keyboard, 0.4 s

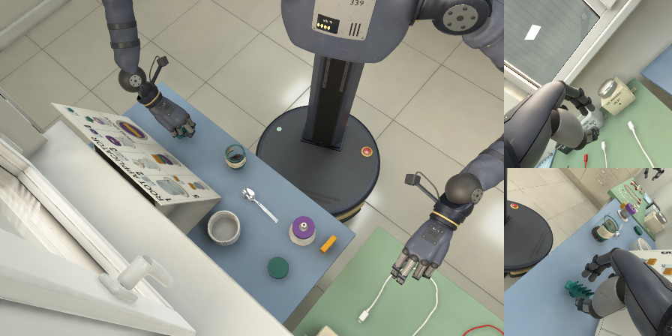R -270 1100 640, 0 100 0, 85 0 -52, 34, tips 15 22 125, 23 71 125, 6 71 125, -10 40 66, -21 39 60. L 289 971 179, -21 85 -49, 63 50 59, 26, tips 14 -26 124, 23 -67 125, 6 -67 125, -10 -40 66, -21 -39 60. Base. Camera 1144, -5 91 41, 100 5 0

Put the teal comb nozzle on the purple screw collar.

R> f19 w1 x1
